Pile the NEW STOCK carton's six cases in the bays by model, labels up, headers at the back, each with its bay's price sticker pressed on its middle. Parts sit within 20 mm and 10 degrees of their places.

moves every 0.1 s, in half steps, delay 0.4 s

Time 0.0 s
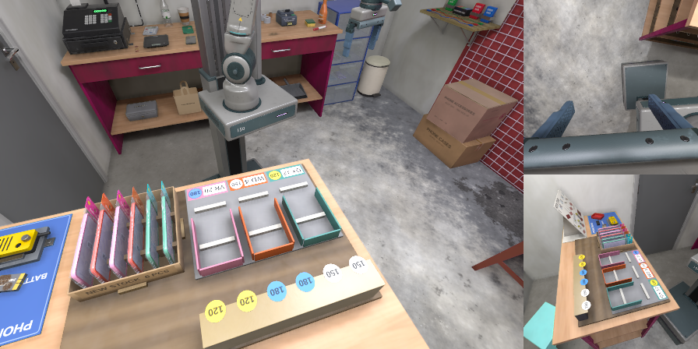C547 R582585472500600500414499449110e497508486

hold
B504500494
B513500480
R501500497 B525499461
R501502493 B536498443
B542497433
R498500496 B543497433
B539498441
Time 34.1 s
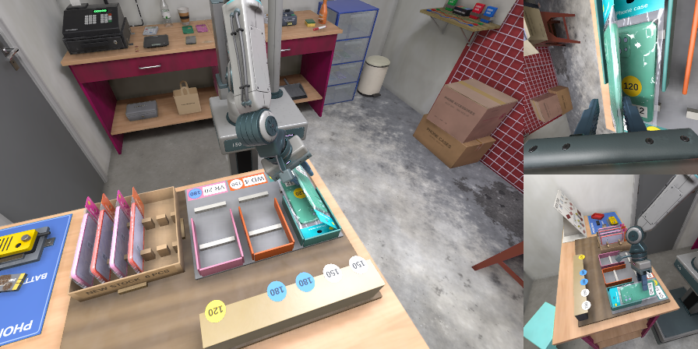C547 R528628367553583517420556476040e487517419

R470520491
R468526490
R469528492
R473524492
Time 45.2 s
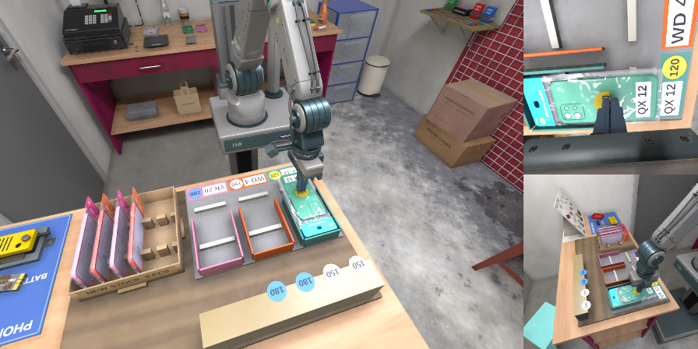C547 R526636364500600498471502596000e502516423

hold
R499508503500500500514
R497508508
R497506504
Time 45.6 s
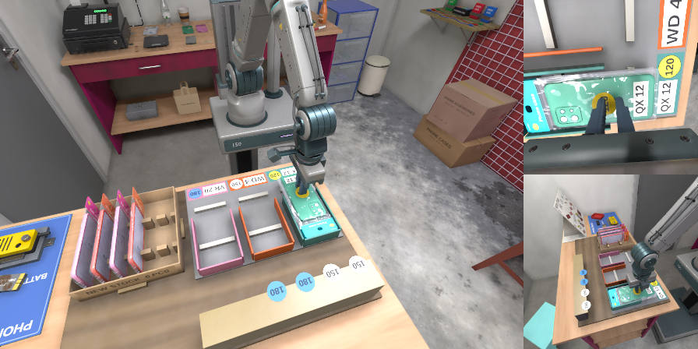C547 R526636363498600505471494595014e504518420

R497498504497500499500
R500492500495500498500
R503490489492500497500
R506494486
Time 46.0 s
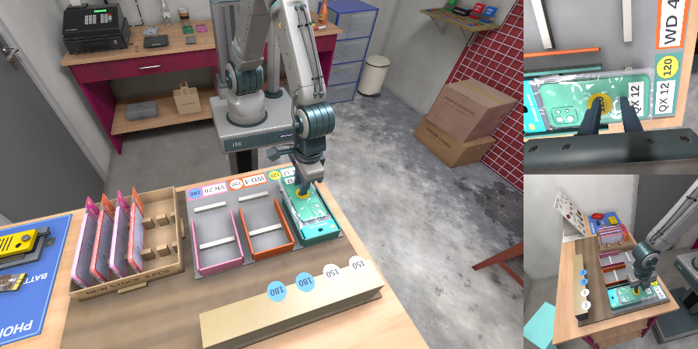C547 R526636364498600505471495596028e503518421

R503498489497500499500
hold
hold
R500500500498500501472
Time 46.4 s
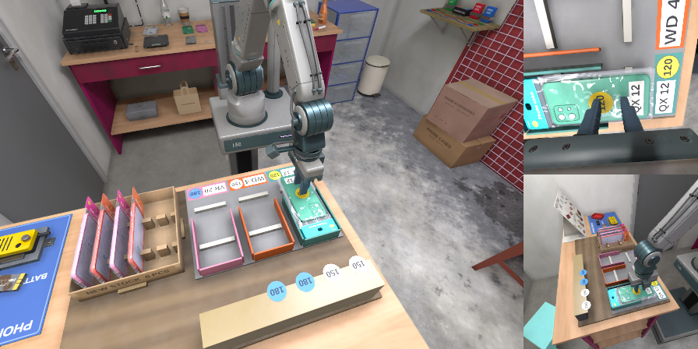C547 R526635364499600502471498596028e502517423

R500500500
R501500502500500500500
R498500501
R497504499
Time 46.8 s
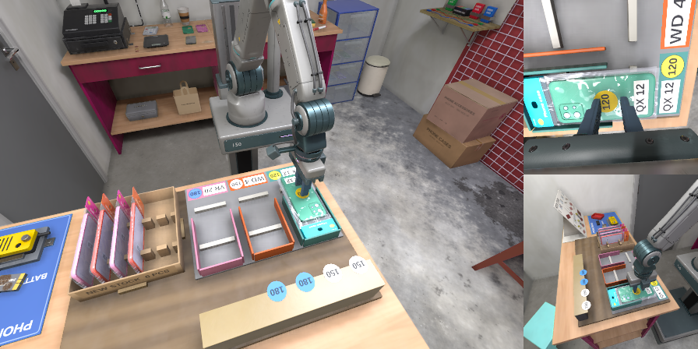C547 R526635363499600500471499596028e503517423

R499514498
R500522500
R500526500
R500526500
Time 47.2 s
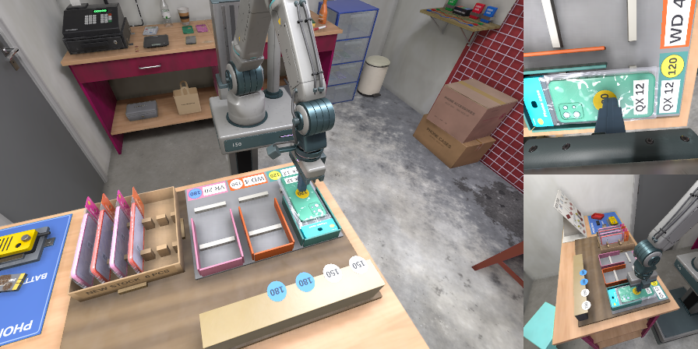C547 R526635363499600500471500596000e503517423

hold
R501526502
hold
hold
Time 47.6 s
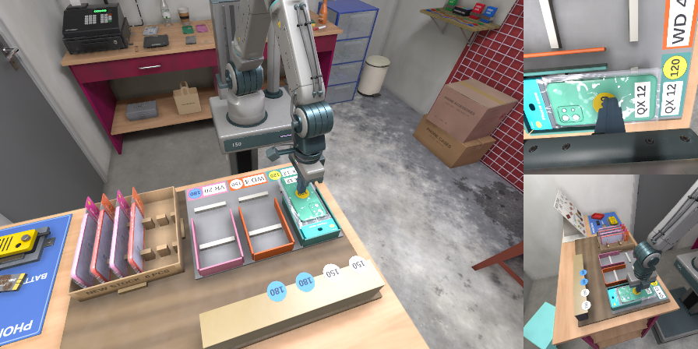C547 R526637363500600500471500596000e503517422

R501504502
R498480501
R488456495500508500500
R474436489500518500526
R451426480500530500500
R432426470500540500500
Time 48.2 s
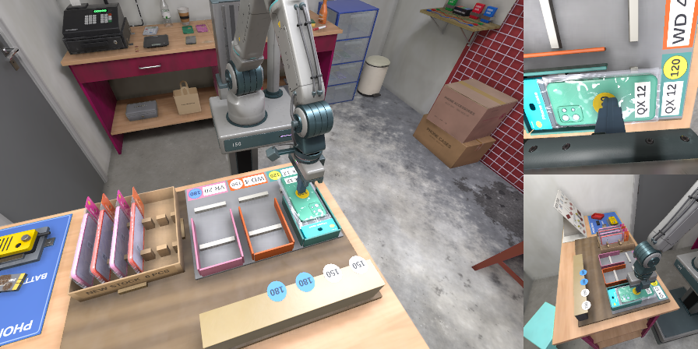C547 R526636363499600500471500596000e503517422

R410438462500548500500
R396458457500552500500
R387476453500552500500
R384484450500550500500
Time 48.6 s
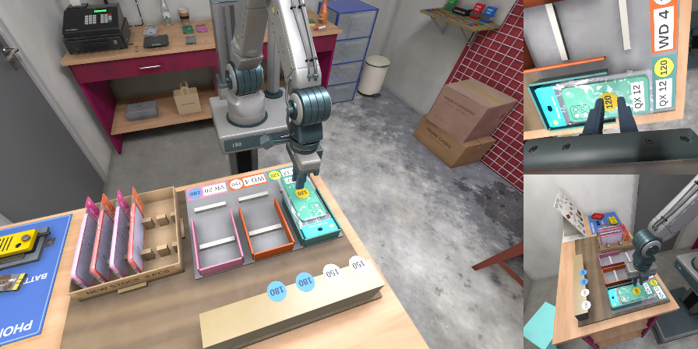C547 R521626361499600500482500598026e500514427

R381488450500550500500
R380490448500552500500
R382492451500552500500
R382496451500550500500
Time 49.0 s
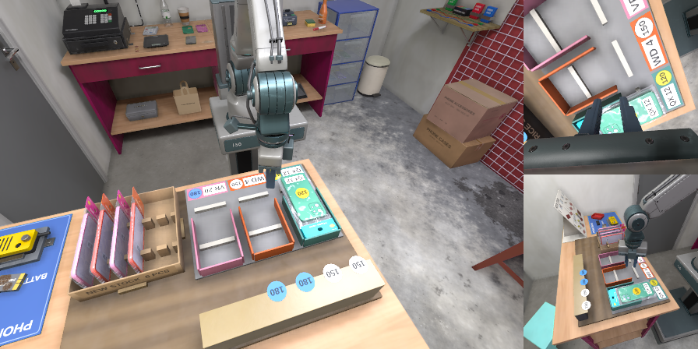C547 R502616353500600500516500599026e494513428

R381504450498550501500
R381510450498550501500
R381514450500550500500
R382514451500548500500e454546438
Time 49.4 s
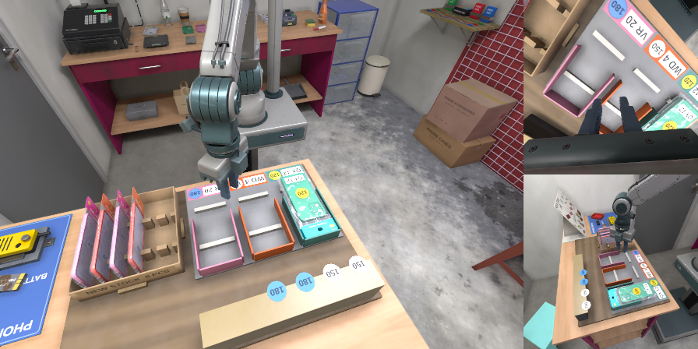C547 R475613342500600501554499584026e489518418

R382514451500548500500
R387514453498546501500
R403514461498540501500
R425510469498532501500
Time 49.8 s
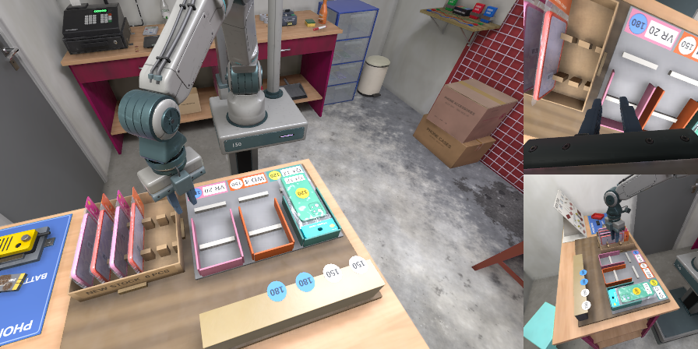C547 R454615333500600500577500564026e484523408

R459504483500518500500
hold
R500500500
hold
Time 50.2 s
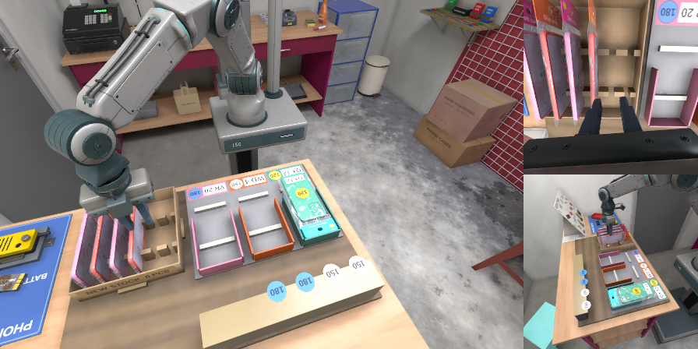C547 R429618323500600500594500534026e472536395

hold
hold
R500514500
R500532500501500502500
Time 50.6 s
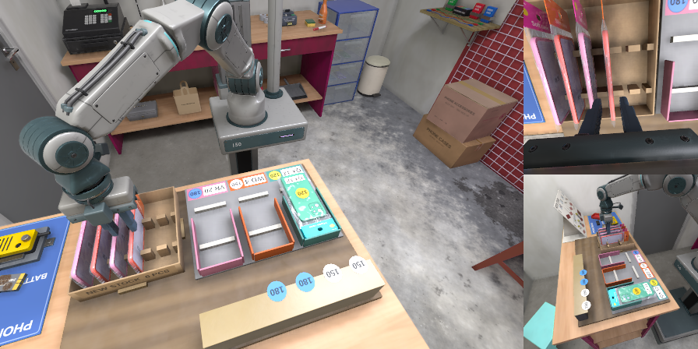C547 R426618321500600500596500529026e471538393

R498548501
R498552501
R498548501
R498536501
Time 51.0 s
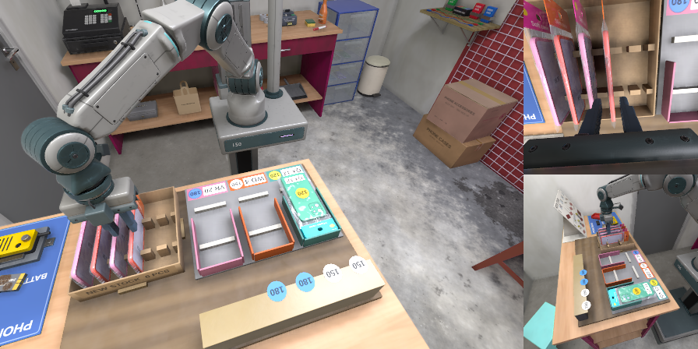C547 R426620322500600500596500529026e471538393

R500520500
R500508500
hold
R500500500499500503483
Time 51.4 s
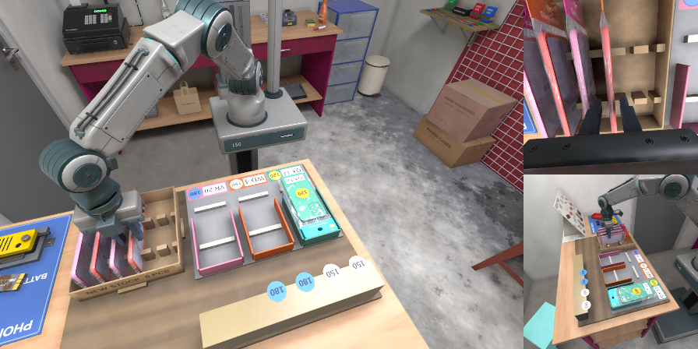C547 R425630322499600501596500529026e471541391

hold
R503498501500500500500
hold
R497500499
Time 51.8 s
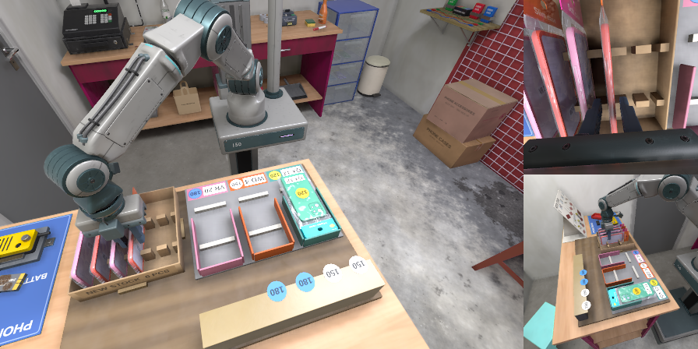C547 R425631322499600501596500529025e471542390

hold
R500500500
hold
hold
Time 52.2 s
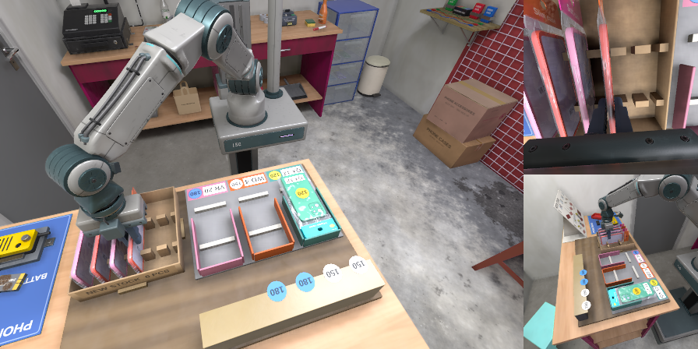C547 R426631322499600501596501529010e471542390

R500484500500500500497
R500464500
R501434502
R499414507
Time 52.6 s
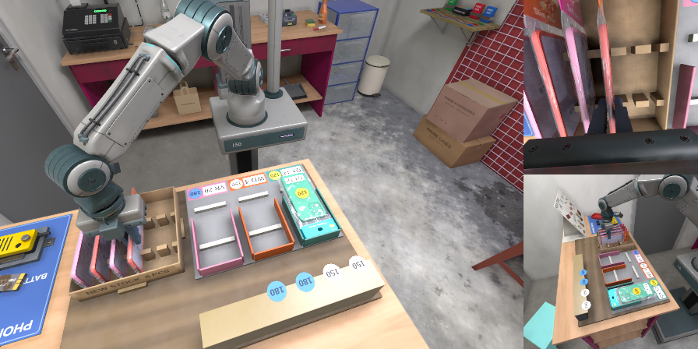C547 R426631322499600501596501529010e471542390

R494400523
R492398540500496500500
R498404553500480500500
R511418555500462500500
